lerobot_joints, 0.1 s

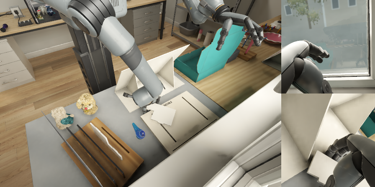R joints 89 8 -139 70 -151 -28 -128, 405 29 20, -1 1 -100, -33 94 1, 74, tips 17 1 124, 28 92 125, 6 92 125, -17 92 121. L joints 8 78 -27 118 0 -22 109, 617 256 393, 52 -48 -71, -86 -24 -46, 96, tips 17 13 122, 29 -106 123, 6 -107 125, -18 -107 121. Torso joints 794. Base. Camera 755 -336 665, -51 45 -73, 66 75 0
{"right_j1.pos": 89.4, "right_j2.pos": 7.7, "right_j3.pos": -139.2, "right_j4.pos": 69.8, "right_j5.pos": -150.8, "right_j6.pos": -27.7, "right_j7.pos": -127.5, "right_grip.pos": 77, "right_thumb_x.pos": 16.7, "right_thumb_y.pos": 1.1, "right_thumb_z.pos": 123.7, "right_index_x.pos": 27.7, "right_index_y.pos": 91.9, "right_index_z.pos": 124.7, "right_middle_x.pos": 5.6, "right_middle_y.pos": 91.9, "right_middle_z.pos": 124.6, "right_ring_x.pos": -16.7, "right_ring_y.pos": 92.3, "right_ring_z.pos": 121.4, "left_j1.pos": 8.3, "left_j2.pos": 77.8, "left_j3.pos": -26.8, "left_j4.pos": 118.2, "left_j5.pos": 0.3, "left_j6.pos": -22.1, "left_j7.pos": 109.2, "left_grip.pos": 100, "left_thumb_x.pos": 16.9, "left_thumb_y.pos": 12.6, "left_thumb_z.pos": 122.0, "left_index_x.pos": 29.1, "left_index_y.pos": -106.0, "left_index_z.pos": 123.5, "left_middle_x.pos": 5.6, "left_middle_y.pos": -106.9, "left_middle_z.pos": 124.6, "left_ring_x.pos": -18.0, "left_ring_y.pos": -107.0, "left_ring_z.pos": 121.0, "t1.pos": 794.4, "forward.pos": 0.0, "left.pos": 0.0, "turn_left.pos": 0.0}

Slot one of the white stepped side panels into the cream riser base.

{"right_j1.pos": 89.4, "right_j2.pos": 7.8, "right_j3.pos": -139.2, "right_j4.pos": 69.8, "right_j5.pos": -150.7, "right_j6.pos": -27.7, "right_j7.pos": -127.5, "right_grip.pos": 69, "right_thumb_x.pos": 16.7, "right_thumb_y.pos": 5.1, "right_thumb_z.pos": 123.7, "right_index_x.pos": 26.7, "right_index_y.pos": 86.9, "right_index_z.pos": 124.7, "right_middle_x.pos": 5.6, "right_middle_y.pos": 86.9, "right_middle_z.pos": 124.6, "right_ring_x.pos": -16.7, "right_ring_y.pos": 88.3, "right_ring_z.pos": 121.4, "left_j1.pos": 8.4, "left_j2.pos": 77.8, "left_j3.pos": -26.8, "left_j4.pos": 118.2, "left_j5.pos": 0.3, "left_j6.pos": -22.2, "left_j7.pos": 109.2, "left_grip.pos": 100, "left_thumb_x.pos": 16.8, "left_thumb_y.pos": 12.6, "left_thumb_z.pos": 122.0, "left_index_x.pos": 29.1, "left_index_y.pos": -105.9, "left_index_z.pos": 123.5, "left_middle_x.pos": 5.6, "left_middle_y.pos": -106.9, "left_middle_z.pos": 124.6, "left_ring_x.pos": -18.0, "left_ring_y.pos": -107.0, "left_ring_z.pos": 121.0, "t1.pos": 794.4, "forward.pos": 0.0, "left.pos": 0.0, "turn_left.pos": 0.0}
